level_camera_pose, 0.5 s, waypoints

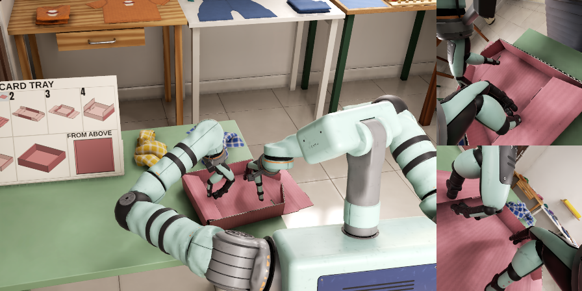R 130 940 1144, 0 100 0, -37 0 93, 81, tips 13 -11 103, 18 89 104, 4 90 105. L 17 931 1096, -38 91 -13, -86 -40 -30, 6, tips 13 -24 102, 17 -43 104, 3 -43 105. Base. Camera 972, 2 57 82, 100 -3 0
R532735536500600500463500593081t500500500i500500500m500500500 L504733524462591487414460470006t500500500i500500500m500500500 B500500500

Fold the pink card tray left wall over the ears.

R532739536500600500463499593081 L504733524462592487414460470006t499500500m500500499
